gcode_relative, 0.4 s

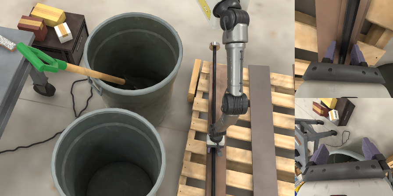R 405 -294 710, 46 -35 -82, -89 -11 -45, 94. L 192 543 168, 11 23 -97, 90 -43 0, 44. Base. Camera 770 1202 2274, -14 -46 -88, -94 34 -3

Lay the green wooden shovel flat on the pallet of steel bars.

T2 G91 G1 X2.0 Y-0.6 Z18.9 A0.5 B-0.2 C0.0 S43.7
